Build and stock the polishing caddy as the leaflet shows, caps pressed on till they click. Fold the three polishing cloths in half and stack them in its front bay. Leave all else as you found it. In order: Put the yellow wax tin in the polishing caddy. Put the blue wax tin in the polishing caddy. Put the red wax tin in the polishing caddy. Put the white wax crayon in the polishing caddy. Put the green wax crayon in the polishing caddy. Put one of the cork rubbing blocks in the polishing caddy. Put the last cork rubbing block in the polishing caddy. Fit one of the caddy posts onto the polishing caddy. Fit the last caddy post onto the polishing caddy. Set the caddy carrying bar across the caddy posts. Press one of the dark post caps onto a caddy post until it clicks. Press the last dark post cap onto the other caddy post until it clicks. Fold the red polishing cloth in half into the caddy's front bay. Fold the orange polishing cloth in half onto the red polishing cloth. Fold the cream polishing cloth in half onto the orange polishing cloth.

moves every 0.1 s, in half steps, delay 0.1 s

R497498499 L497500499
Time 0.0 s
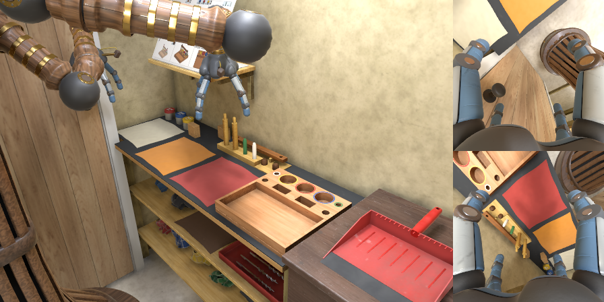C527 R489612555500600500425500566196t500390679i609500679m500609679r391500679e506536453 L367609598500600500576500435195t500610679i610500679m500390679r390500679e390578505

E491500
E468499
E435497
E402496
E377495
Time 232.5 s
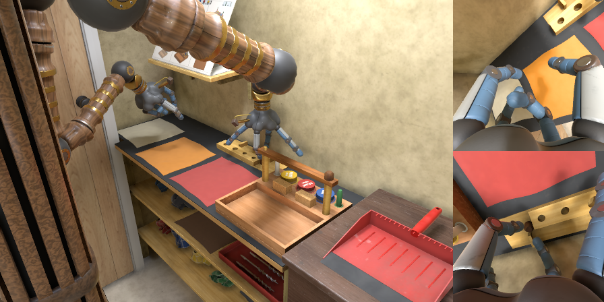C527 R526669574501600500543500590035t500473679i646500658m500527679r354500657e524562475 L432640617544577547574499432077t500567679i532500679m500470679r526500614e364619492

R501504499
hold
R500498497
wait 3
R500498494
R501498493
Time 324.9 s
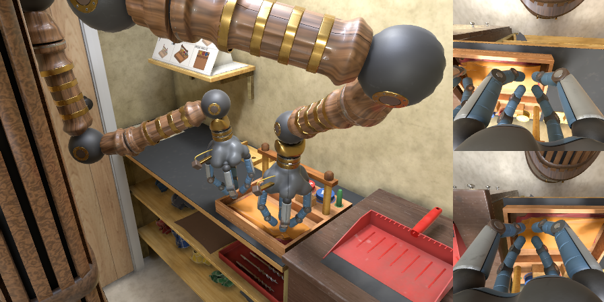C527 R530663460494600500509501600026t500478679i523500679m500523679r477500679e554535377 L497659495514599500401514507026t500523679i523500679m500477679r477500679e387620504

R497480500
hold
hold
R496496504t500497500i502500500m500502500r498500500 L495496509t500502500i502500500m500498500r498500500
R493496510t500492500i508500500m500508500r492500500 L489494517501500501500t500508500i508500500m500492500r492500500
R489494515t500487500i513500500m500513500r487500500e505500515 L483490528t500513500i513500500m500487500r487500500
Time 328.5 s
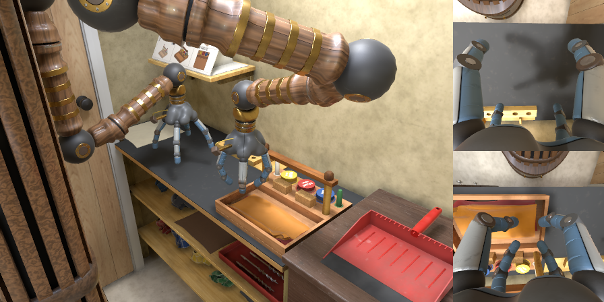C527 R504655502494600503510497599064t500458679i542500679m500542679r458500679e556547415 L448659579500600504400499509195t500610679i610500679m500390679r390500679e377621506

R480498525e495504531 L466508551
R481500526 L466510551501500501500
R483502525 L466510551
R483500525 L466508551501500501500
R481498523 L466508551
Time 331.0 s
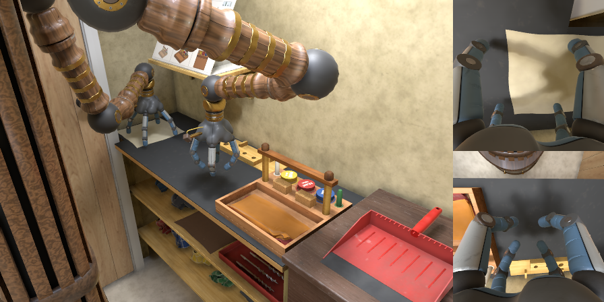C527 R480660537494600506510495599064t500458679i542500679m500542679r458500679e542559452 L402674650496600505401496510195t500610679i610500679m500390679r390500679e390612544

R489504512 L477502528
R492502509e494498516 L484502520
R495500506 L488500513
R497500503 L490500507
R497500500 L497498503
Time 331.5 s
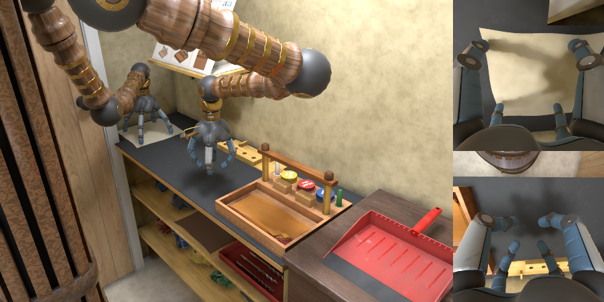C527 R478661541494600506510495599064t500458679i542500679m500542679r458500679e540559456 L397675658496600505401495510195t500610679i610500679m500390679r390500679e390610550

hold
hold
hold
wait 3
R500498494 L501496496
hold
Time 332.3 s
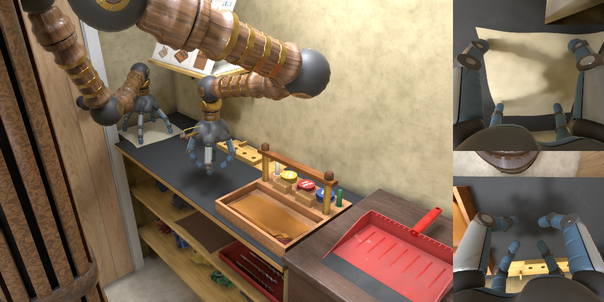C527 R477661542494600506510494599064t500458679i542500679m500542679r458500679e539559456 L396675659496600506401495510195t500610679i610500679m500390679r390500679e390609551

R501498496 L501496496
hold
hold
L499500499
L499504499499500501500
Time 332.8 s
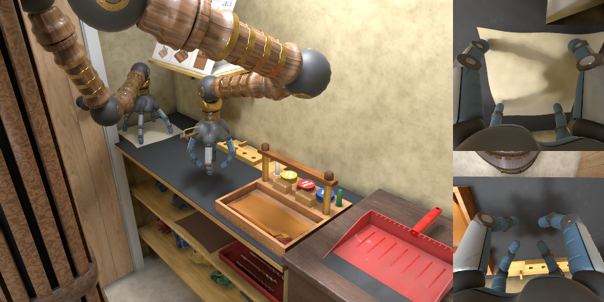C527 R478661541494600506510494599064t500458679i542500679m500542679r458500679e540559456 L397675659496600506401495510195t500610679i610500679m500390679r390500679e390610550

L499508499
L497510500
hold
L499500499
L499502499
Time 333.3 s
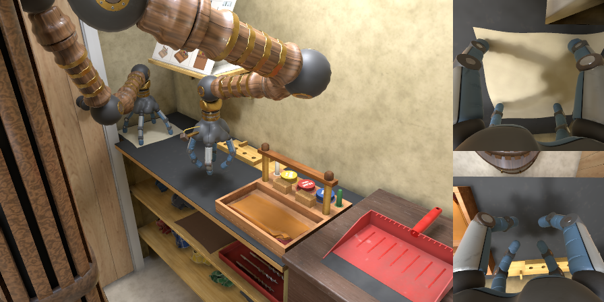C527 R478661541494600506510494599064t500458679i542500679m500542679r458500679e540559456 L396677659495600505401495510195t500610679i610499679m500390679r390500679e390609551

L499504499i499501500
hold
L497502497i498501500
hold
hold
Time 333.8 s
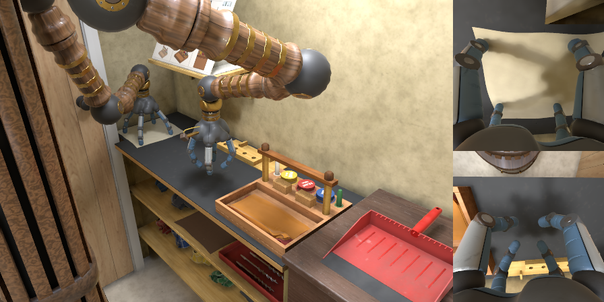C527 R478661541494600506510494599064t500458679i542500679m500542679r458500679e540559456 L396678659496600504401496510195t500610679i611499678m501389678r390500679e390609552

L500502497m499502501
Li497502501m498502501
hold
Lm498502500
Lm498503500
Li497501502
Lm498503501
Li496501502
L500502494
L501502490m499502502
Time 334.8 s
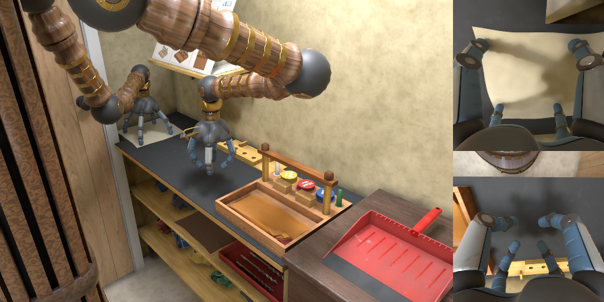C527 R478661541494600506510494599064t500458679i542500679m500542679r458500679e540559456 L396678659496600504401496510195t500610679i611500679m500390678r390500679e391609552

L505504486
L509504481
L513506474i499499500m502501500
R500500497 L517506470i500498500m505499500
L520508467i503496499m506497499
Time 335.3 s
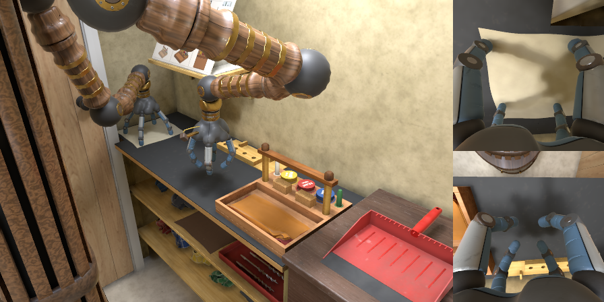C527 R477661541494600506510494599064t500458679i542500679m500542679r458500679e539559456 L397677657496600505401496509195t500610679i605504680m495394680r390500679e390610549

L520508464i505494499m507496499
L523508461i506494498m508495498
L523508461i507493498m507495498
L520508461i507493497m507496498
L520508464i507494498
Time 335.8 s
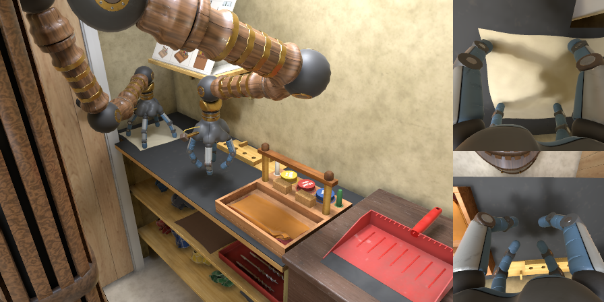C527 R477661541494600506510494599064t500458679i542500679m500542679r458500679e539560456 L403677649496600504401496509195t500610679i606502680m499392679r390500679e390613543

L517508470i506495498m505497499
L512508476i505496498
hold
Lm503498499
Lm503499500
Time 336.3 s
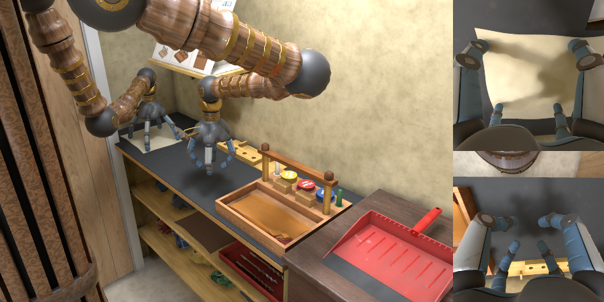C527 R477661541494600506510494599064t500458679i542500679m500542679r458500679e539560456 L406678644496600504401496509195t500610679i610499679m501389678r390500679e389614538

Li502498499
L504506490
L508504486i502499500m502499500
L513506477i501499500
L519506471
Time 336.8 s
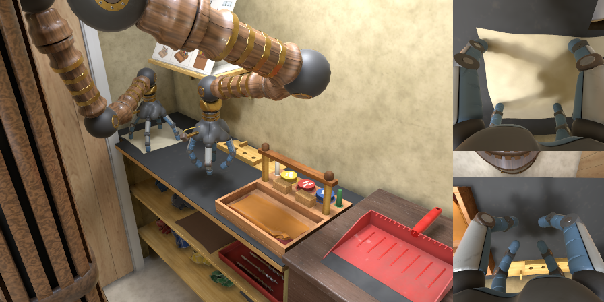C527 R477661541494600506510494599064t500458679i542500679m500542679r458500679e539560456 L407678643497600504400496509195t500610679i612499678m500391679r390500679e389615537

L523506464i500499500
L528506458i499501500m504497498
L532508454i498502501m506496498
L532508451
L532508451i499500500m507495498
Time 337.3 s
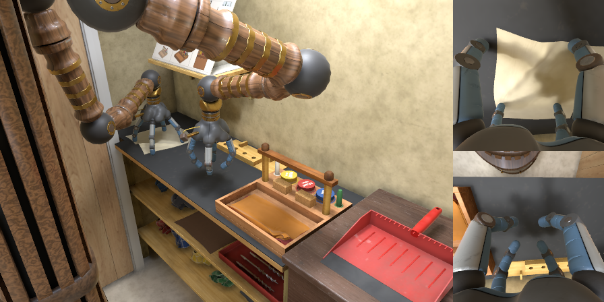C527 R477661541494600506510494599064t500458679i542500679m500542679r458500679e539560456 L414678634497600505400497508195t500610679i610501679m498392679r390500679e388617531

L531508452i500498500m505496498
L531508452
L531508452m498500500
L529506451i501496500m497501501
L528508449i502495499m497502501
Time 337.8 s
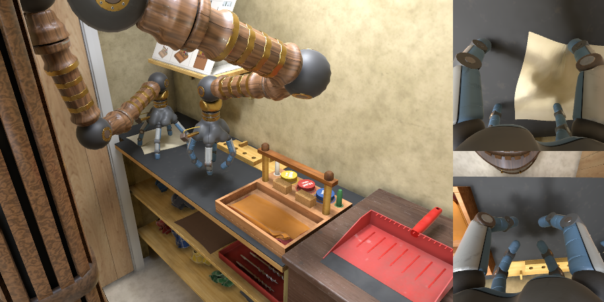C527 R478661541494600506510494599064t500458679i542500679m500542679r458500679e539560456 L422678623496600504401495510195t500610679i608503679m501388678r390500679e386618524

L528508449m500501501
L528508449i502495499m501501501
L528508449i502496499m504501501
L526508448
L526508448m505501501
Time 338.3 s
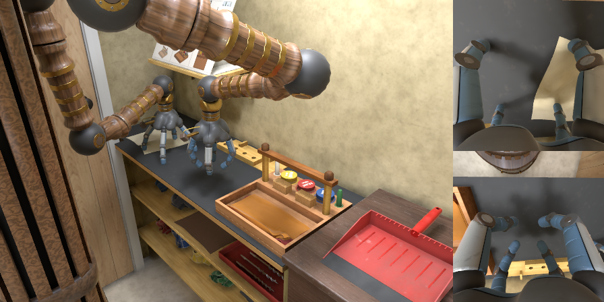C527 R477661541494600506510494599064t500458679i542500679m500542679r458500679e539560456 L429678611497600504400496509195t500610679i609500679m497390679r390500679e383620517

L525508447i502497500m506501500
L524508448m507501500
L519508453
L517508458m506500500
L513508466
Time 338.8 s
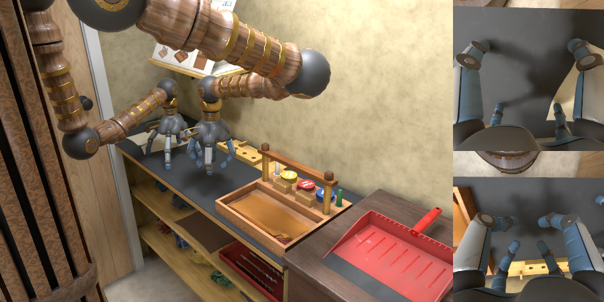C527 R477661541494600506510494599064t500458679i542500679m500542679r458500679e539560456 L435678600497600504400496509195t500610679i609499679m500391679r390500679e380620511

L510508471
L508506477
L505506483i502498499
hold
L500506492i503498499m503500500
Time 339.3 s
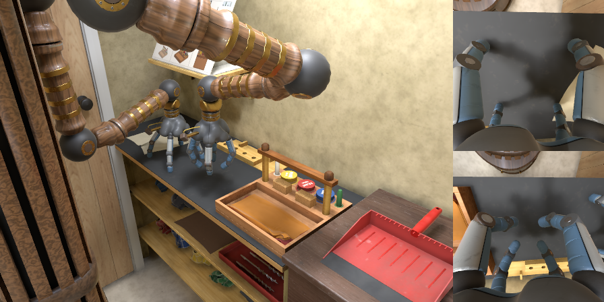C527 R477661541494600506510494599064t500458679i542500679m500542679r458500679e539560456 L437678595497600504401496509195t500610679i609500679m501390679r390500679e378621509

L500506492
hold
L498504493i503499499m502500500
L500498494
L500492494
L500488494i502500499
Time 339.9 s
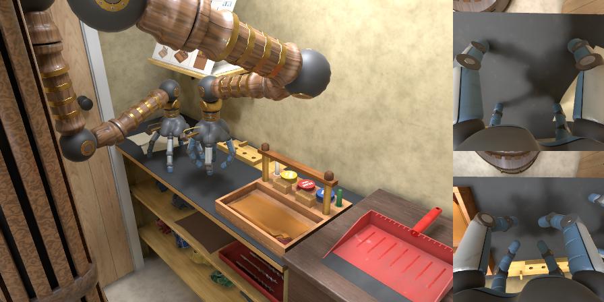C527 R478661541494600506510494599064t500458679i542500679m500542679r458500679e539560456 L437678595496600504401496509195t500610679i611499679m501390679r390500679e378621509

L499486499i499501500m499500500
L493488507501502501500i498502501m498500500
L485490516
L480490525501504501500m498500500
L474488533501506501500i499500500m499500500
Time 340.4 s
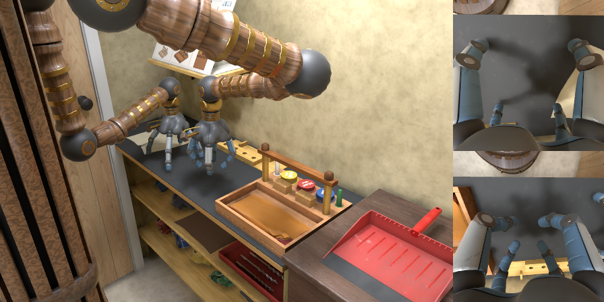C527 R478661541494600506510494599064t500458679i542500679m500542679r458500679e539560456 L436675596495600505401495510195t500610679i611500679m501390679r390500679e378621509

L469488539500508500500
L466488545500508500500
L466488548501508501500
L469490548501508501500
L468492549501506501500
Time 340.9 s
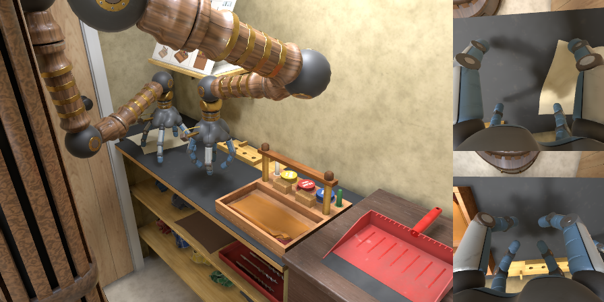C527 R478661541494600506510494599064t500458679i542500679m500542679r458500679e539560456 L428673608495600506402494518195t500610679i610500679m500390679r390500679e381620514

L469494551501506501500
L469496551501506501500
L469496551501506501500
L472498551501506501500
L474502552504506501500
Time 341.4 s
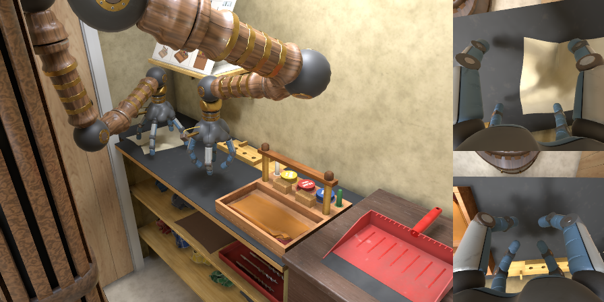C527 R477661541494600506510494599064t500458679i542500679m500542679r458500679e539560456 L419672623495600506403493524195t500610679i610500679m500390679r390500679e385619523

L475504553504506501500
L476506549501504501500
L480506545501504501500
L484508537
L488508527
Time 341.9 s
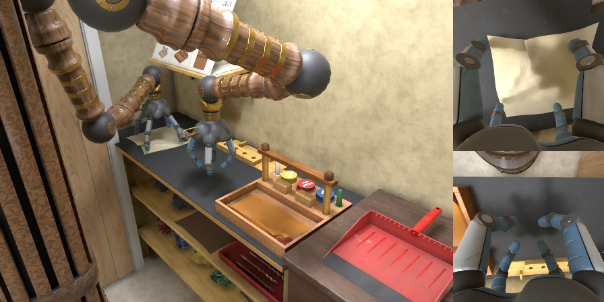C527 R477661541494600506510494599064t500458679i542500679m500542679r458500679e539560456 L413674637494600507405492529195t500610679i610500679m500390679r390500679e389616532

L491508519
L492506512
L495504506
L499500501
hold
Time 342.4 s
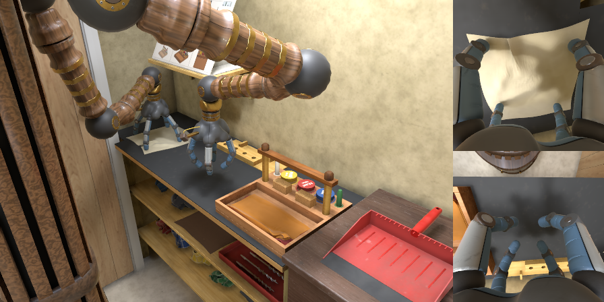C527 R477661541494600506510494599064t500458679i542500679m500542679r458500679e539560456 L410676643494600508405492529195t500610679i610500679m500390679r390500679e390615536

hold
L500498497
L500502500498500496500
L500506500
L500506500
L500504500
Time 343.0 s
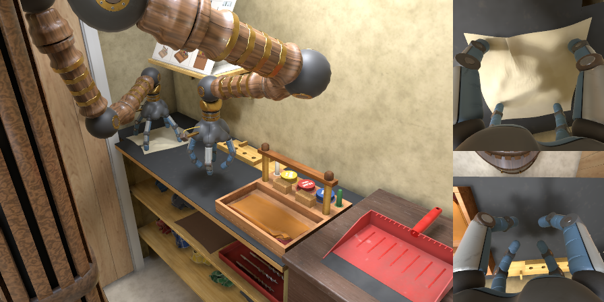C527 R477661541494600506510494599064t500458679i542500679m500542679r458500679e539560456 L410677643496600507405494529195t500610679i610500679m500390679r390500679e390615537

hold
hold
Lm499500500
Li498500501
L500504497m498500500
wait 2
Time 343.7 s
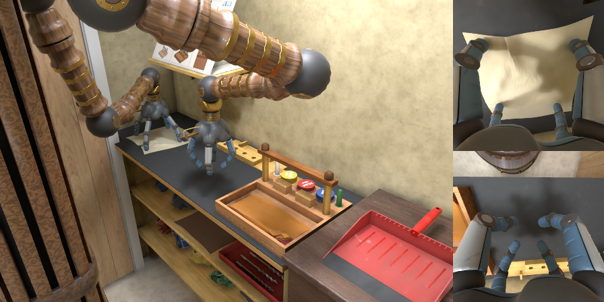C527 R477661541494600506510494599064t500458679i542500679m500542679r458500679e539560456 L411677644496600506405495530195t500610679i611500678m501390679r390500679e390614538

Li497500501
hold
Lm497500500
hold
Li497500502
hold
L501504493503498500500i496500502
L502504489m498500501
L504504484504496501500
L506506481504494501500
L509508476503494500500i500496500m501499500
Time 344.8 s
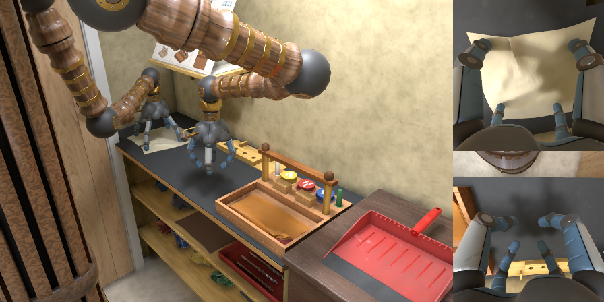C527 R477661541494600506510494599064t500458679i542500679m500542679r458500679e539560456 L411677642496600505404495528195t500610679i607503680m497392680r390500679e390615537

L510508471503494500500m502497499
L512508470i502495499m504495498
L512508470503496503500m505495498
L510510471504494501500i505493498m505496498
L512508470504492501500i505493498m506496498
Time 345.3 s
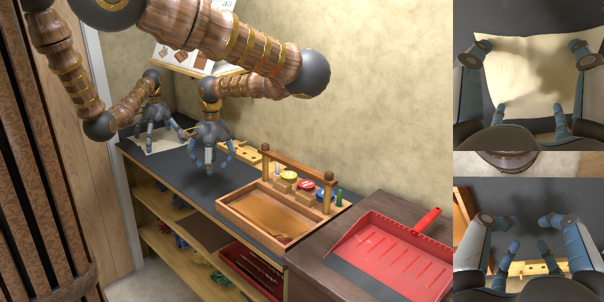C527 R477661541494600506510494599064t500458679i542500679m500542679r458500679e539560456 L414677637496600506403495524195t500610679i606502680m496392680r390500679e389616533

L512510467501494501500i506493498m506496498
L509508470501494501500i506493498
L509508470504494501500i507493498m505498499
L510508471504494501500i506495498
L512510470
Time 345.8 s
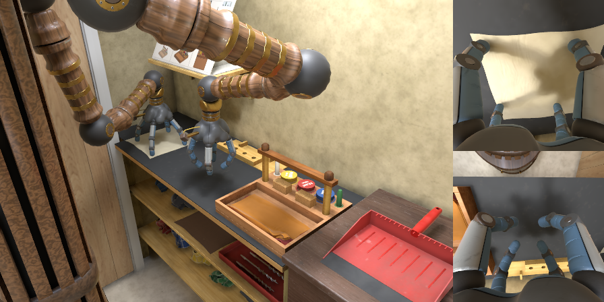C527 R477661541494600506510494599064t500458679i542500679m500542679r458500679e539560456 L416677631496600506402495518195t500610679i609499679m501389678r390500679e387617528

L512510470504494501500i505496498
L510508468504494501500m502500500
L509508470504494501500i505495498m500501501
L508508474504494501500m498502501
L509508476m498502501
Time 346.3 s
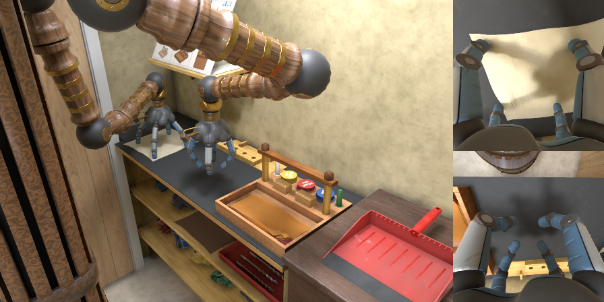C527 R478661541494600506510494599064t500458679i542500679m500542679r458500679e539560456 L418678625495600505401494514195t500610679i610499679m502389678r390500679e386618525

L509508478504496501500i504497498
L506506481i503498499
L504506484
L502508489503498503500i502499499m502498500
Lm503498500
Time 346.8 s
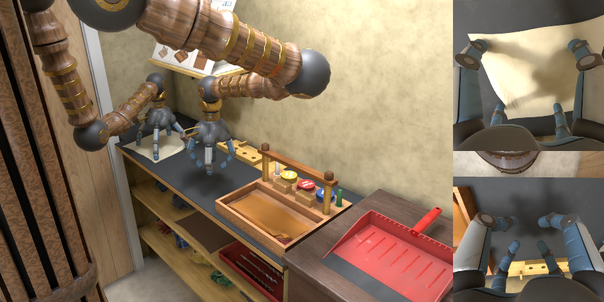C527 R477661541494600506510494599064t500458679i542500679m500542679r458500679e539560456 L420678622496600505401495512195t500610679i611499679m499391679r390500679e385619522

hold
Lm503497499
Li502499500
R500500500 L501504493t500495500i495500501m501503499r504500500
R496500504 L501498493t500489500i488501501m501509499r510500500
R491500513501498499500 L501492493t500488500i487500501m500511500r511500500
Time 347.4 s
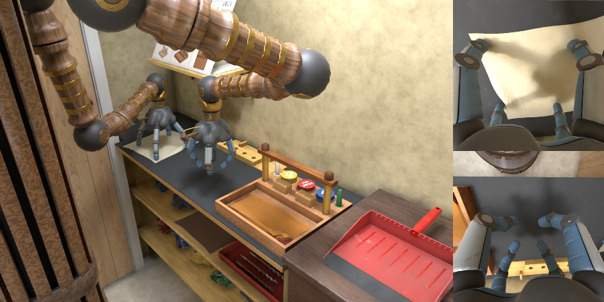C527 R477661542494600506510494599064t500458679i542500679m500542679r458500679e539560456 L420678622496600505401495511195t500607679i610500678m500392679r393500679e385619522

R487502520 L498484496t500490500i487500500m500512500r511500499
R484502526500498500500 L498480496t500494500i488500500m500512500r511500500
R481504532500496500500 L498478496t500495500i489500500m500511500r511500500
R480506536e476500538 L501478496499500499500t500495500i488500500m500511500r512500500
R479504538501496501500e475498539 L507480493497498497500t500494500i488500500m500512500r511500500
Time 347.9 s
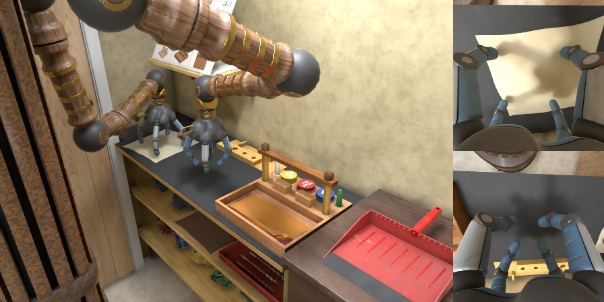C527 R473662549495600506507495600064t500458679i542500679m500542679r458500679e535561462 L420674621495600506401494511163t500593679i590500679m500411679r411500679e384619521

R479504538503496500500 L511484488496494496500t500493500i488500500m500512500r511500500
R479506538503496500500 L512488487496494496500t500492500i488500500m500512500r512500500
R479506538 L512492487496494496500t500491500i488500500m500512500r512500500
R479504538500498500500 L511494485494494495500t500491500i488500500m500512500r512500500
R477504536501496499500e467498538 L511494485494494495500t500491500i488500500m500512500r512500500
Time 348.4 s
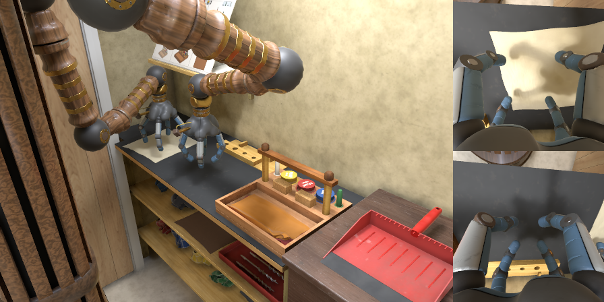C527 R468664560494600506505494600064t500458679i542500679m500542679r458500679e528561472 L423671618499600502400498506133t500581679i572500679m500428679r428500679e385619522

R479504538503496500500e469496537 L511496488494496495500t500491500i488500500m500512500r512500500
R480504536503496500500 L512496487494496495500t500491500i488500500m500512500r512500500
R481504532 L511496488496494496500t500489500i488500500m500512500r512500500
R484504526500498500500 L510498490497496497500t500488500i488500500m500512500r512500500
R488502519 L507498490497498497500t500488500i488500500m500512500r513500500
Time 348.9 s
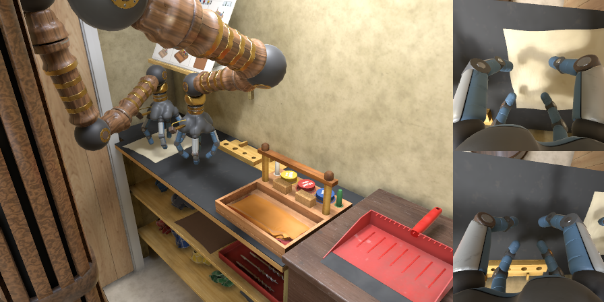C527 R462666571494600506501494600064t500458679i542500679m500542679r458500679e519561482 L426670616503600497400503501101t500566679i554500679m500446679r446500679e385618522

R491500513503498500500 L505498491497498497500t500488500i489500500m500506500r511500500
R493500510 Lt500488500i495500500m500506500r506500500
R496500504 L501498496499498499500t500487500i496500500m500504500r503500500
R499500501500500500500 L501498496t500498499i497500499m500503499r503500499
Lt500494497i488500496m500512496r511500496
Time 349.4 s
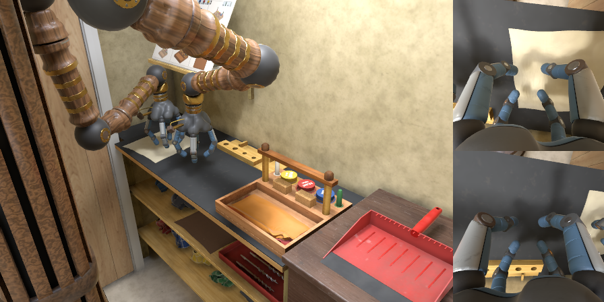C527 R460666574494600507500493600064t500458679i542500679m500542679r458500679e515561485 L427670614505600495400505499071t500547679i543500679m500457679r457500679e386618522

R500498497 Lt500496500i499500500m500501500r501500500
Lt500495500i495500499m500505499r505500499
Lt500490497i488500495m500513495r513500495
Lt500500501i504500501m500497501r496500501 B500503500
Lt500501501 B500512500
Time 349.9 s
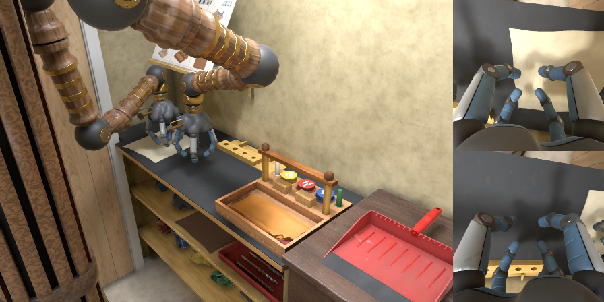C527 R460666575494600507500493600064t500458679i542500679m500542679r458500679e515561485 L428670614505600495400505499052t500539676i531500675m500468675r469500675e386618522

R499498499 B500524500
B500536500
B500545500
B500549501
B500549501
